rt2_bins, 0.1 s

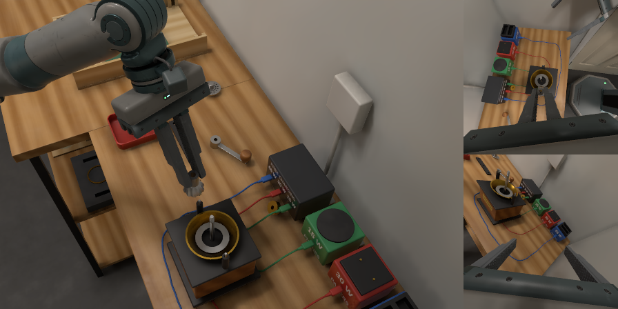R 579 -231 164, 71 31 -63, 65 -64 42, 128. L 599 74 242, 14 -36 -92, -93 -36 0, 17. Camera 503 -313 831, 23 55 -80, 93 -36 2

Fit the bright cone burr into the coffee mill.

0 128 128 128 128 128 128 0 130 120 124 129 128 125 255
